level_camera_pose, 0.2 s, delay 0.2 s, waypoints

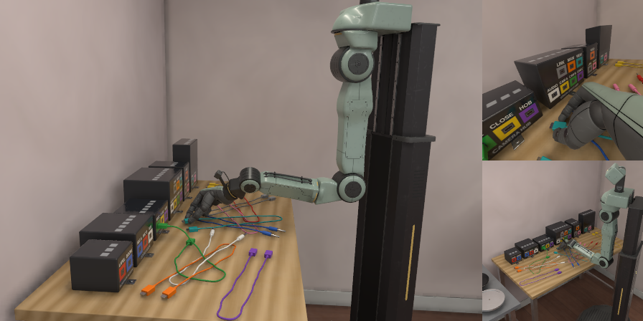R -173 498 1391, -65 72 -26, -37 0 93, 7, tips 19 37 149, 21 73 151, 8 53 89, -13 48 80. Base. Camera 525, 0 20 98, 100 -1 0
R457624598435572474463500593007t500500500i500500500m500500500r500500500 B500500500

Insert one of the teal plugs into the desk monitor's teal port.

R457619598435572474463500593000t502514495i502487495m500500494r500501494
